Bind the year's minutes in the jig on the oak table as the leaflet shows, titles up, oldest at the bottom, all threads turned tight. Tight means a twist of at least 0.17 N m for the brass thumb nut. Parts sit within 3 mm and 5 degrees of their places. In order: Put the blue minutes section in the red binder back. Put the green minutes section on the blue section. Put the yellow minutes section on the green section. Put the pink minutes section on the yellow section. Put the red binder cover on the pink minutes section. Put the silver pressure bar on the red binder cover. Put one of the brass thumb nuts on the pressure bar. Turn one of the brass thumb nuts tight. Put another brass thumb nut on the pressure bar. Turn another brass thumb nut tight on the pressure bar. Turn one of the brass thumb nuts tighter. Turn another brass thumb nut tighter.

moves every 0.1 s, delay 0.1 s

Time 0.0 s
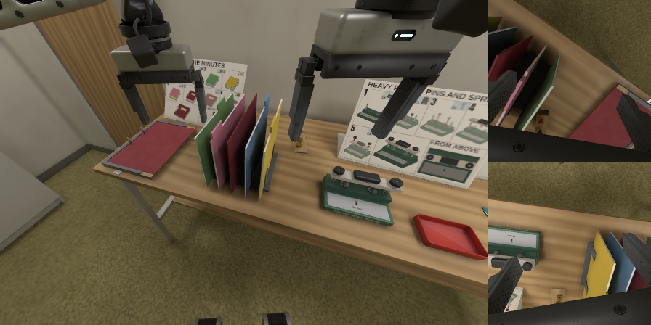C545 R531535299500600500400500494110e600494282 L463548330500600500400500494110e405507289

hold
B505500502
B518500507
B534500513
B545501517
B546501517
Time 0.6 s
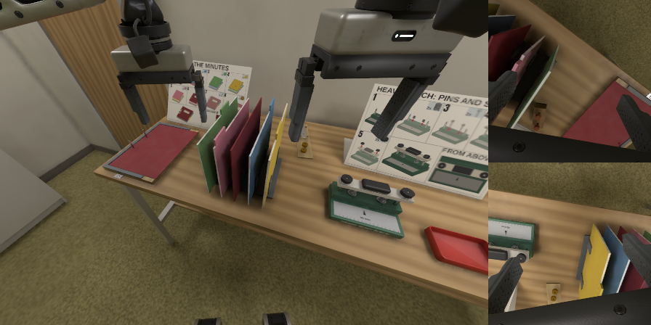C545 R531535299500600500400500494110e600494282 L463548330500600500400500494110e405507289

B537501514
B521500508
hold
hold
hold
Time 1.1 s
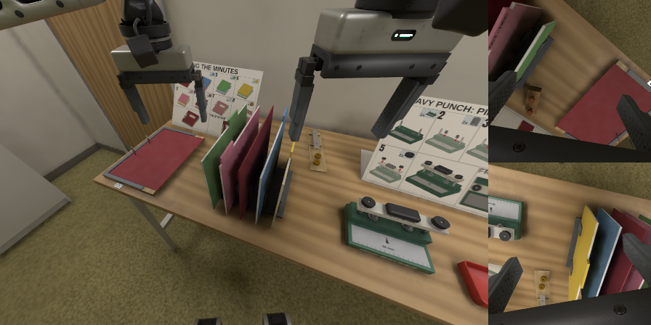C545 R531535299500600500400500494110e600494282 L463548330500600500400500494110e405507289

hold
hold
hold
R500500500500501500487 L499501500500499499495
R500502505501509502500 L494505502499495493500
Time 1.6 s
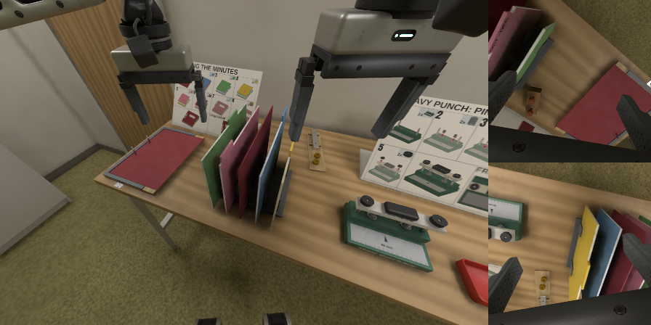C545 R531535299500600500400500494108e600494282 L463548330500600500400500494105e405507289

R500504510503518504470 L488509504499491487493
R499505514504524505500 L482513505499487481500
R500505516505528505482 L480515506498485477493
R500506518505530505500e505499494 L478516508498483476500
R500506518505530506482e505498493 L478515509498483476493
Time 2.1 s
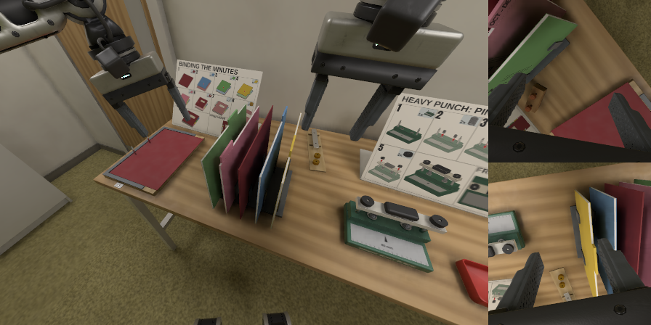C545 R531537306493599509408490537060e603495280 L454555333534594501411533470091e389519279

R500505517506530506500 L479514509498483476500
R500505516506530506500 L479514510498483476496
R500505515504531506500 L480514511498483477500
R499504515503531506500 L480514513499482478500
R499503514502531506500e496494500 L481513515499481479500
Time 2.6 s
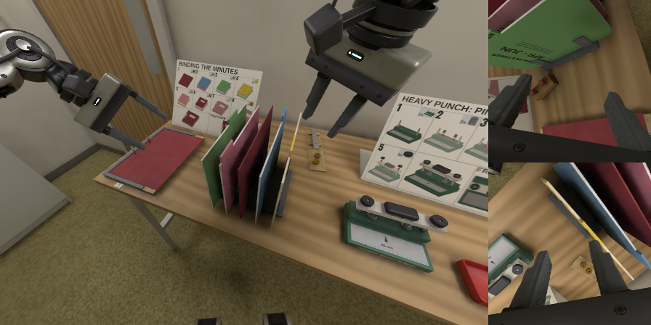C545 R531540315491597522444477580042e603494279 L443562339568571516446564445080e378531264

R498502513502530506497e495492500 L481513516498479479500
R498502513502530506500e493493501 L481513516498479480500
R497503512502531506500e492493502 L481514517498479481500
R496502512502531506500 L482513518498478480500
R496502511502531506500 L482512519498478480500
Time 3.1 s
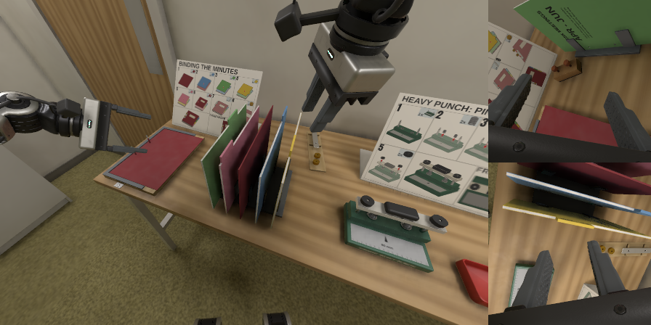C545 R529541322495596529498471596039e599490280 L433569348579544543498572431080e374538254

R496502510500531506500 L481512519498478481500
R495501509500530506500 L481512520498478481500
R495501508499530507500e487492504 L480513520495477484500
R494501507499531507500e486490503 L480514520491476486500
R494501507500531507500 L480513520490476488500
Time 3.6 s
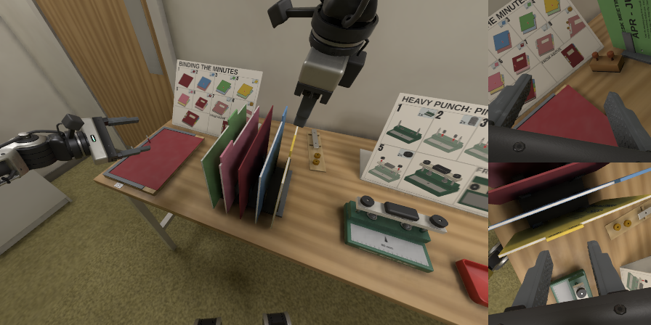C545 R527542327501596529553475581039e593486282 L422576359565526572548559435080e374545250

R493500507500530506500 L480514520490476488500
R493500506499530506500 L479514520490475488500
R492500505498531506500 L477514519490475488500
R492500505498531507500 L476512517490475488500
R492499504498531507500e484493502 L474513515489477487500
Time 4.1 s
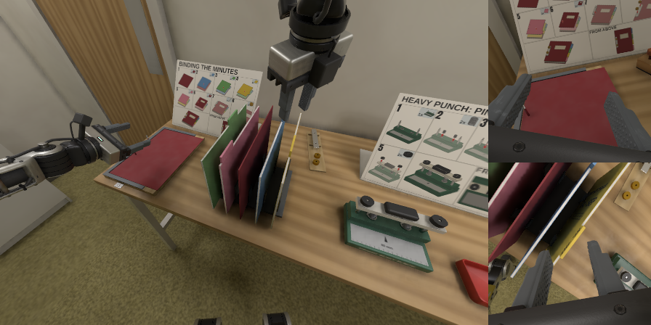C545 R523542330506597525591485539039e585483285 L410584369534530589584533457080e375545253

R492499503497530506500e484492501 L472513513488483484500
R491499503497530506500 L469514511486489481500
R491500503497530506500 L466514508484493478500
R492501502497530506500 L463512506484496477500e508475523
R492504502498526506500 L465510504486497479500e510483523
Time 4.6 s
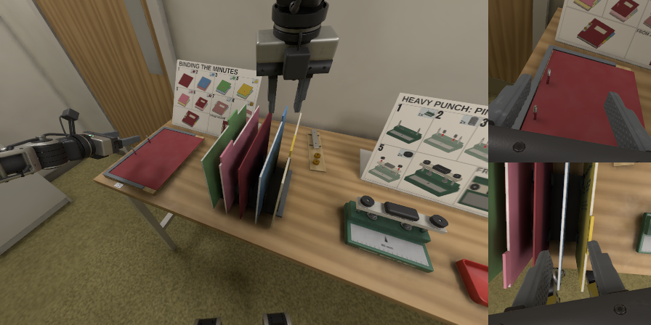C545 R518542331506598516599496484039e577480286 L393591374529543585595490472080e377535263

R493507502498520504500 L469507503489498483500e511493519
R496512501499511502500 L478508501491498487500e509502516
R498514501500504501500 L485505501493499491500e508503511
R499513500 L491503500495499494500
R500508500 L493502500497499496500
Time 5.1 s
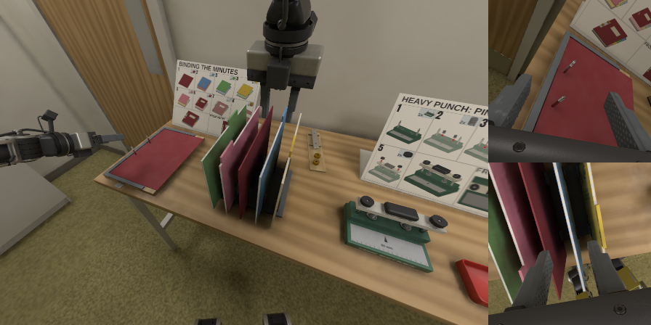C545 R516548332505599514594500465039e575481288 L382594375537548579591465478080e382535270

R500504499
hold
L500500500
hold
R500503501500500500496
R501515502
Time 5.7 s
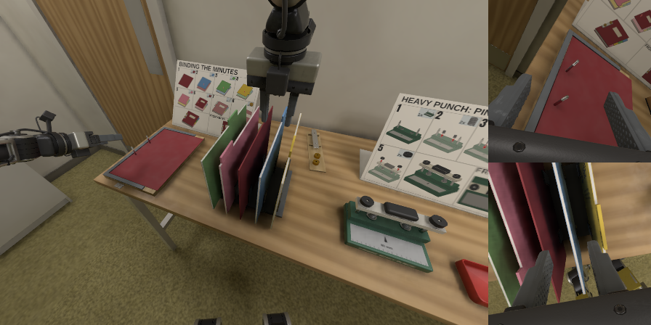C545 R516549332505599514594500466038e575482289 L381594375538548579591463479080e382535271

R502528503500500500496
R502534504
R501535504500500500497
R501533504
R501530504
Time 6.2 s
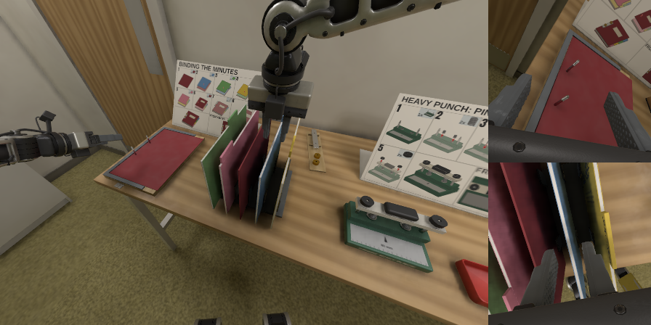C545 R517564334505599514594500466028e574488294 L381594375538548579591463479080e382535271

R502525504
R501520503
R501514502
R500509501500500500497
hold
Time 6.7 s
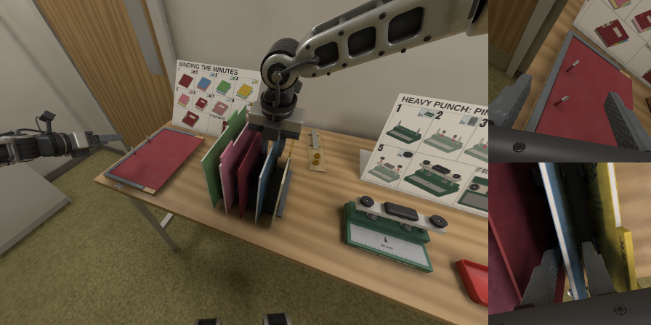C545 R517576335505599514594500466028e573492297 L381594375538548579591463479080e382535271

R500501500
hold
R501500500500500500475
hold
R500500500
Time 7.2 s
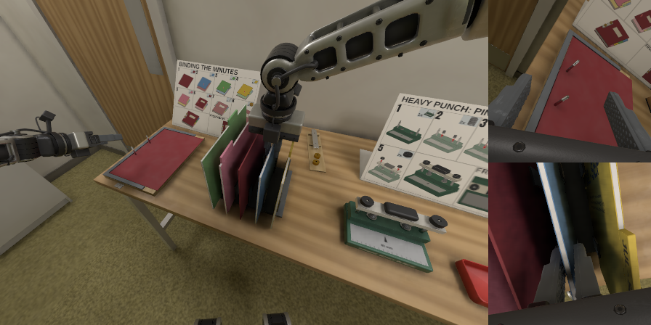C545 R517576335505599514594500466005e573492297 L381594375538548579591463479080e382535271

hold
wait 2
R500486500 L507493489500501490491
R500473500e502487490 L514486478499502480479
R500463499 L519479469499502473500
R499460498 L522477465499503469468
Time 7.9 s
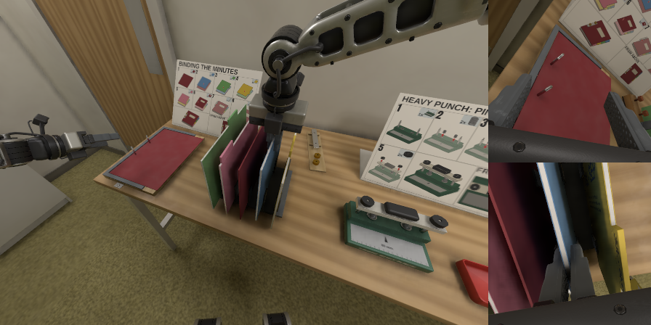C545 R517567335505599513594500466005e574488294 L386589367550538578578442478080e377534264

R498457497 L523476464499503467500
R497455493 L523476464499504467476
R495449487 L523476465500504467500e492500475
R494443483 L524478467500503467500
R493439481 L523482472501503468500
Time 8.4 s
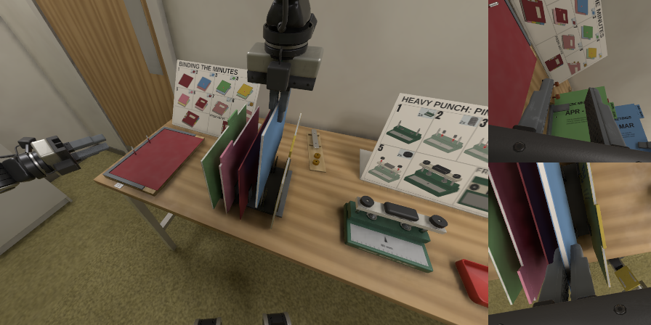C545 R516542330505599513594500466005e575479286 L399577349567502574530408476036e372536249

R492439480 L520485476502502468500
R491440481 L518486480503502467500
R488444484502499501500e487484482 L518488482504501467497
R474460500507495508500e488491489 L519489483504501468500e503512508
R458477516513491515500e491498499 L518491484504501468500
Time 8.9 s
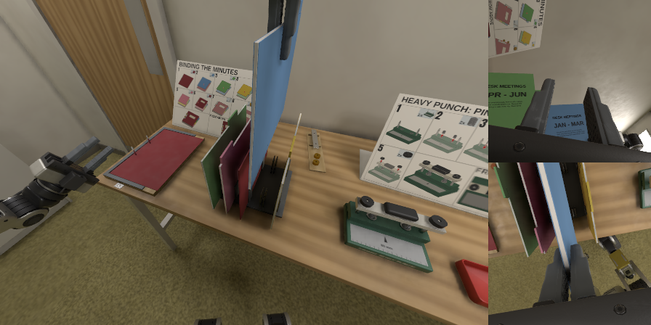C545 R508512322500598518595506469005e570470278 L409569338557460571472408471033e372540247

R448490528517488519500e493504508 L517491486504501470500
R443496533519487521500e494508513 L515494487503501472500
R440501533519486521500e493512517 L511495489503501479500
R440506532518486521500e491515519 L508497493502501485500
R440513530517486519500e488518522 L505498495501500490500
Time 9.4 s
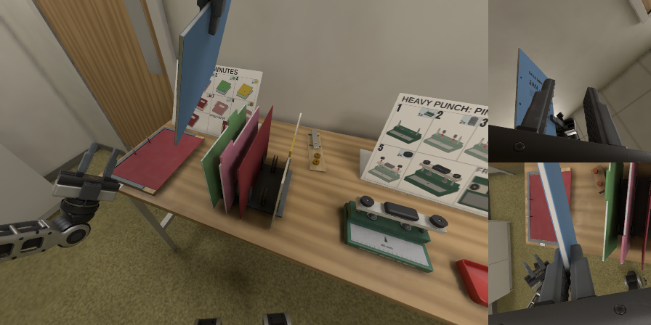C545 R478510338459581542589545500005e566475285 L416566332535435568435431467033e375547252

R443517527515486518500e484520523 L504499497501500494500
R450517522513487515500e483520521 L502499499
R460515518511490512500
R471511513508493510500
R480508508506495507500
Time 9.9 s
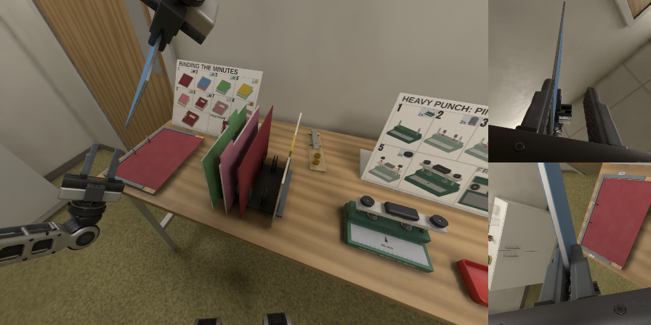C545 R454518349432558546573563528005e558485295 L417565331531433567432435467033e375548253

R487505506504497505500
R492503504503498503500
hold
R499500500
hold
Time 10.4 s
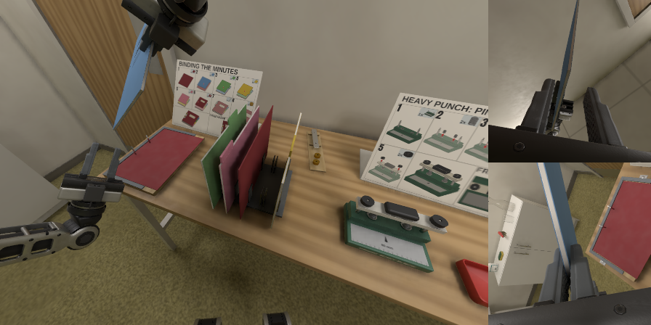C545 R450520351428553546569564533005e556487297 L417565331531433567432435467033e375548253

hold
L503493507495495497500
L506487514490491494496
R501499500501500501500 L508484518487488493500
L507484519486487493497
R500499500 L507484518486488493500
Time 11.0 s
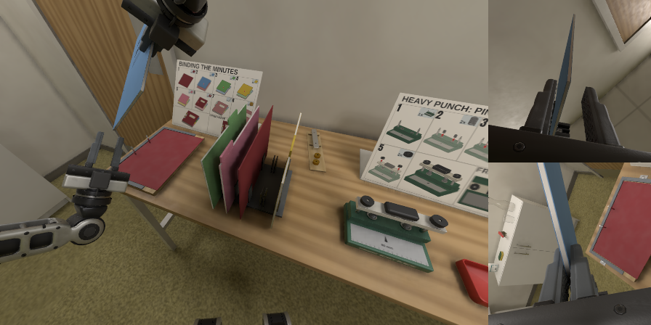C545 R450520351428553546569564533005e556487297 L419559338513444582431436467026e374545252

L507485516487489494500
L506488512490491495500
L504492509492493497500
L503495506494495498500
L502497504496497498474
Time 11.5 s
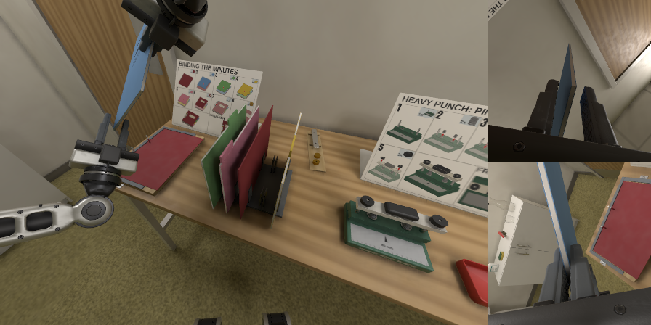C545 R450520351428553546569565533005e556487297 L422554344495459591431435467026e374544254

L501498502
hold
hold
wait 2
R500500500500500500525
hold
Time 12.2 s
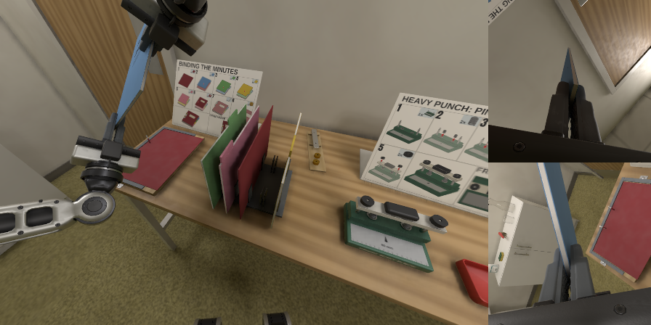C545 R450520351428553546569565533006e555487296 L422553345494460592431435468005e375544254

hold
hold
hold
hold
R510493493 L493503504
R520487488499500499504 L486507508501500501500
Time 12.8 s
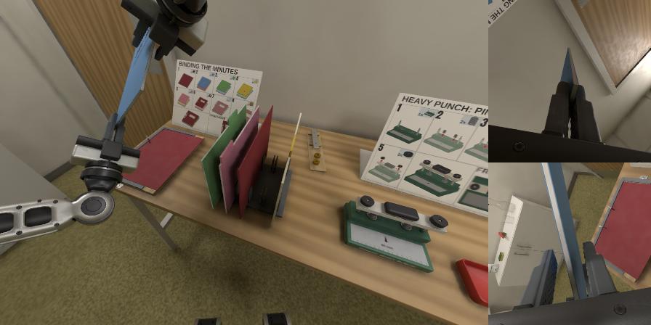C545 R452519350429553546569565533030e557486296 L422554345494461592431435468005e375543254

R527491487496503496500 L481511508500500504500
R529504490491507491500 L479514508499501508500
R527518497486511485500 L473519508497503514500
R525529501483513481500 L468524509495504519500
R524535501481515479500 L466527510494504521500
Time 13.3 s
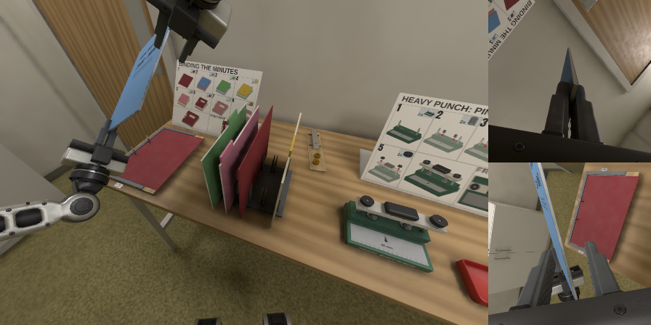C545 R466523346448573543584553511034e560482293 L409563350507465594446420475005e372541248

R525535500481515478500 L467529512494504521500
R526533498482515478500 L468530513492503521500e500496503
R526531495483515478500 L469532515491502521500
R525530494483515478500 L472533515491501520500
R522529494484513479500 L475535514491501519500
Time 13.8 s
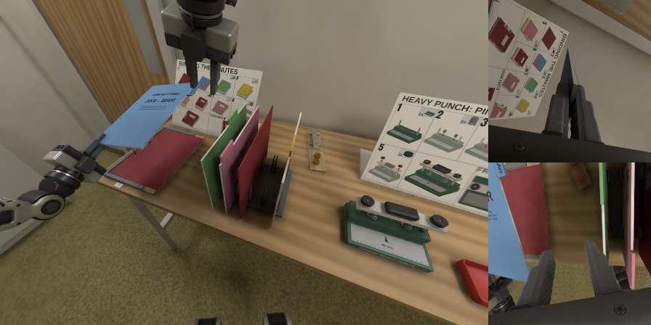C545 R479540345492597523595514473034e545485295 L392580357524488596482402492005e372540250

R515530496490508487500 L480533512493501515500
R509531499 L485529509496500510500
R506527501 L491527504499500505500
R502520500500500500500 L495526501
R500513500 L497522500
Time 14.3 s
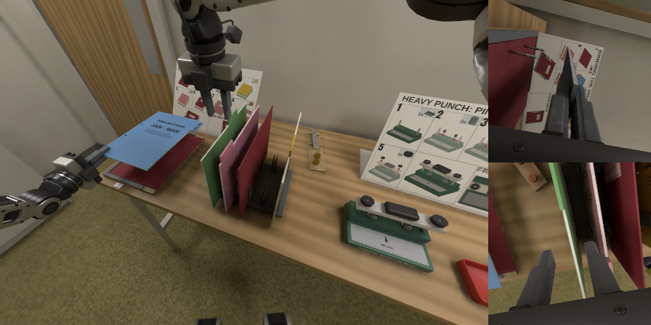C545 R484555344505599514594500466034e542491298 L385597361527500596501400500005e376546257

R500508501 L498517500501499498500e508510511
R500504500 L499511500
L501507500
L500503499
hold
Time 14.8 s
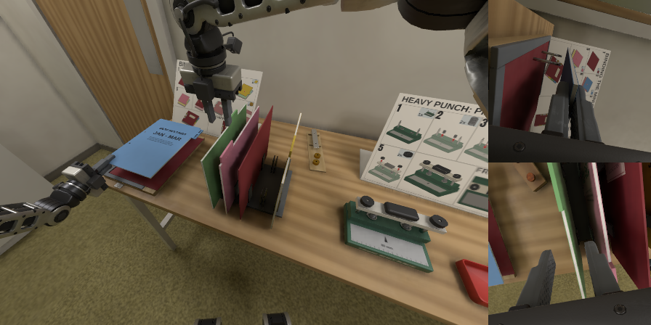C545 R484558344505599514594500466034e542492299 L384603361526500597500400500005e379549261

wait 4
L501498500
hold
L500498500
hold
hold
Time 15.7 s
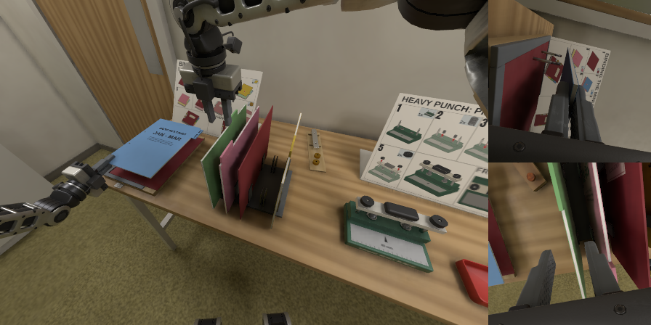C545 R484557344505599514594500466034e542492299 L384603361526500597500400500005e379549260

hold
R501510501500500500497 L500501500
R502520503 L500503500
R502525504500500500497 L500504500
R501524504500500500497 L500504500
R501523503 L500504500
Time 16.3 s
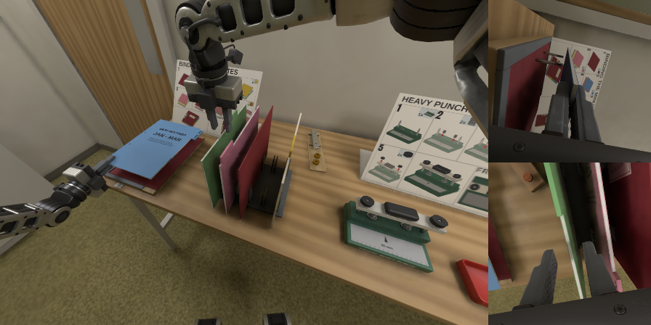C545 R485566346505599514594500466028e542496301 L384604361526500597500400500005e379550261

R501521503 L500504500
R501517502 L500504500
R501513501 L501504499
R500509501 L500502499
R500506501500500500497 L500500500
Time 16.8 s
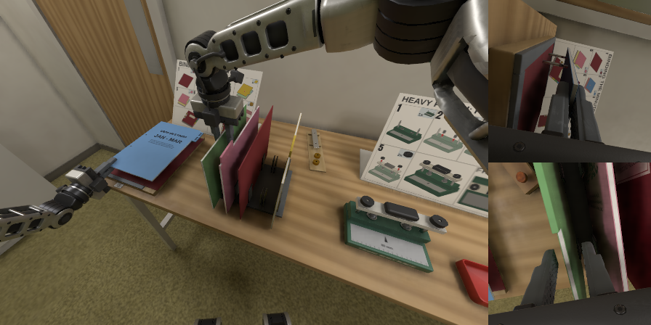C545 R485575347505599514594500466028e541500303 L384607361526500597500400500005e380552262

R500503500500500500497
hold
hold
R500499500500500500475
hold
